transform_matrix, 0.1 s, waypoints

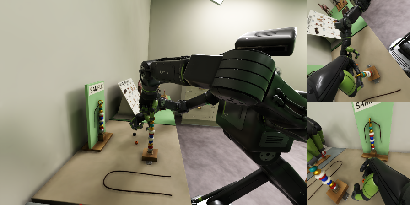R 509 -69 76, -8 77 -64, 99 10 0, 25, tips 16 19 107, 16 75 108, 6 44 74, -10 40 66, -22 39 60. L 468 29 172, 0 28 -96, -2 96 28, 0, tips 18 -37 107, 20 -51 107, 7 -44 68, -9 -40 60, -21 -40 55. Base. Camera 494 584 408, -5 -96 -26, -100 4 6
right matrix: -0.068 0.995 -0.077 0.509 0.632 0.103 0.768 -0.069 0.772 0.003 -0.635 0.076; gripper: 0.025; thumb: 0.016 0.019 0.107; index: 0.016 0.075 0.108; middle: 0.006 0.044 0.074; ring: -0.010 0.040 0.066; little: -0.022 0.039 0.060
left matrix: -1.000 -0.021 -0.003 0.468 -0.021 0.960 0.279 0.029 -0.003 0.279 -0.960 0.172; gripper: 0.000; thumb: 0.018 -0.037 0.107; index: 0.020 -0.051 0.107; middle: 0.007 -0.044 0.068; ring: -0.009 -0.040 0.060; little: -0.021 -0.040 0.055
base: 0.000 0.000 0.000

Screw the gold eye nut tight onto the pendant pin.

right matrix: -0.066 0.995 -0.076 0.509 0.632 0.100 0.768 -0.069 0.772 0.003 -0.636 0.077
left matrix: -0.876 0.462 0.136 0.467 0.482 0.842 0.244 0.027 -0.002 0.279 -0.960 0.172; thumb: 0.019 -0.048 0.100; index: 0.021 -0.042 0.101; middle: 0.007 -0.044 0.066; ring: -0.009 -0.040 0.058; little: -0.021 -0.040 0.053
base: 0.000 0.001 0.001
